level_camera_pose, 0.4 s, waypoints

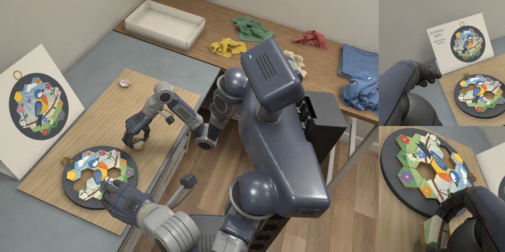R -71 1049 857, 1 100 0, -84 1 -55, 44, tips 15 15 124, 24 75 125, 7 74 126, -10 42 57, -22 40 52. L -39 738 429, 1 87 50, 89 21 -39, 96, tips 15 12 123, 21 -106 124, 4 -106 125, -13 -107 122, -28 -104 102. Base. Camera 1122, 10 73 67, 99 -13 0
R482762464501600500416501445044t500500500i500500500m500500500r500500500l500500500 L490684357501587550589521461096t500500500i500500500m500500500r500500500l500500500 B500500500

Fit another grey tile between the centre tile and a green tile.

R468764440500600500450500413029t500508499i500497500m500496499l501500500
